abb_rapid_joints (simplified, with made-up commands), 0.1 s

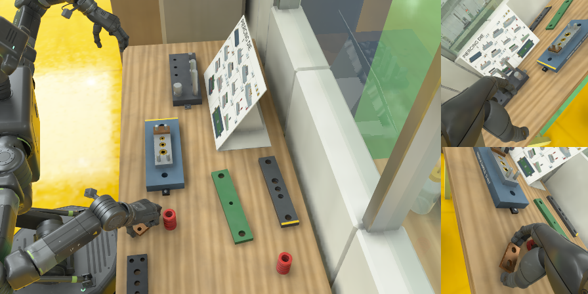R joints 96 100 -90 129 93 -51 -6, 368 -350 15, 0 0 -100, 83 56 0, 63, tips 15 7 124, 24 85 125, 7 86 125, -10 40 66, -21 39 60. L joints 136 78 -87 126 104 -84 27, 372 273 221, 0 0 -100, -90 43 0, 68, tips 15 -5 124, 23 -88 125, 6 -89 125, -10 -40 66, -21 -39 59. Torso joints 197. Base. Camera 384 -1108 1163, 19 65 -74, 97 -26 1
T_ROB_R: MoveAbsJ [95.9,99.6,-89.9,128.6,92.7,-51.2,-6.2], v10, fine, tool0;
T_ROB_R: g_MoveTo 63.4;
T_ROB_R: Set_thumb [15.0,7.3,124.3];
T_ROB_R: Set_index [23.7,84.9,125.1];
T_ROB_R: Set_middle [6.6,86.5,124.9];
T_ROB_R: Set_ring [-9.9,40.0,65.6];
T_ROB_R: Set_little [-21.5,38.8,59.6];
T_ROB_L: MoveAbsJ [135.8,78.3,-87.2,125.6,104.2,-83.6,26.5], v10, fine, tool0;
T_ROB_L: g_MoveTo 68.5;
T_ROB_L: Set_thumb [15.0,-4.9,124.1];
T_ROB_L: Set_index [23.2,-88.0,125.4];
T_ROB_L: Set_middle [6.4,-88.8,125.0];
T_ROB_L: Set_ring [-10.1,-40.1,65.9];
T_ROB_L: Set_little [-21.3,-39.4,59.1];
Set_torso [196.8];
Set_base [0.0,0.0,0.0];

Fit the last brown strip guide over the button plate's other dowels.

T_ROB_R: MoveAbsJ [95.7,99.6,-90.0,128.6,92.5,-50.9,-6.3], v20, fine, tool0;
T_ROB_R: g_MoveTo 54.7;
T_ROB_R: Set_thumb [15.0,12.3,124.3];
T_ROB_R: Set_index [23.6,79.4,125.1];
T_ROB_R: Set_middle [6.6,81.5,124.9];
T_ROB_R: Set_ring [-9.9,40.0,65.8];
T_ROB_R: Set_little [-20.9,38.7,58.8];
T_ROB_L: g_MoveTo 69.0;
T_ROB_L: Set_thumb [15.0,-4.8,124.2];
T_ROB_L: Set_index [23.1,-88.1,125.4];
T_ROB_L: Set_ring [-10.1,-40.0,65.9];
T_ROB_L: Set_little [-21.6,-39.5,58.2];
